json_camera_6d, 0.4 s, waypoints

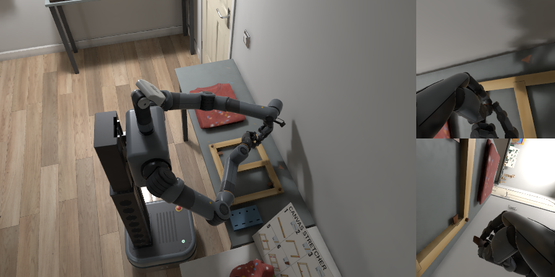R 270 11 1832, 83 -1 56, -37 -76 54, 5, tips 16 31 123, 25 60 124, 6 44 70, -13 40 62. L 283 2 1836, -59 76 27, -44 -1 -90, 0, tips 17 -37 123, 24 -52 124, 6 -44 65, -13 -42 58. Base. Camera 1575, 2 -61 -79
{"right": {"position": [0.270, 0.011, 1.832], "rotation": [-0.420, 0.656, 0.628, -0.370, -0.755, 0.541], "gripper": 0.005, "thumb": [0.016, 0.031, 0.123], "index": [0.025, 0.060, 0.124], "middle": [0.006, 0.044, 0.070], "ring": [-0.013, 0.040, 0.062]}, "left": {"position": [0.283, 0.002, 1.836], "rotation": [0.681, 0.647, -0.343, -0.439, -0.014, -0.898], "gripper": 0.000, "thumb": [0.017, -0.037, 0.123], "index": [0.024, -0.052, 0.124], "middle": [0.006, -0.044, 0.065], "ring": [-0.013, -0.042, 0.058]}, "base": [0.000, 0.000, 0.000]}

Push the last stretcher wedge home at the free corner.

{"right": {"position": [0.270, 0.010, 1.832], "rotation": [-0.420, 0.656, 0.628, -0.371, -0.755, 0.541], "gripper": 0.000, "thumb": [0.018, 0.041, 0.120], "index": [0.024, 0.050, 0.121], "middle": [0.006, 0.044, 0.065], "ring": [-0.013, 0.041, 0.057]}, "left": {"position": [0.283, 0.002, 1.836], "rotation": [0.681, 0.647, -0.343, -0.439, -0.014, -0.898], "gripper": 0.000, "thumb": [0.018, -0.038, 0.122], "index": [0.024, -0.050, 0.124], "middle": [0.006, -0.044, 0.065], "ring": [-0.013, -0.042, 0.059]}, "base": [0.000, 0.000, 0.000]}
